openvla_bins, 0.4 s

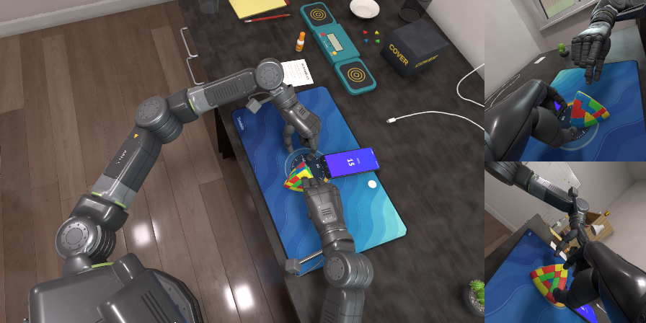R 162 75 762, -1 -21 98, -25 -95 -20, 24, tips 15 20 125, 15 74 126, 7 44 74, -10 40 66, -22 39 60. L 154 -24 811, 6 71 70, -82 -37 44, 24, tips 15 -20 124, 15 -74 126, 6 -44 74, -10 -41 66, -21 -39 60. Camera 801, 2 -41 -91

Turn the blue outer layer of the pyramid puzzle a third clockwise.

121 126 132 141 152 95 63 128 128 128 128 128 128 128 128 128 128 128 128 128 128 128 134 133 133 96 81 111 65 128 128 128 128 128 128 128 128 128 128 128 128 128 128 128
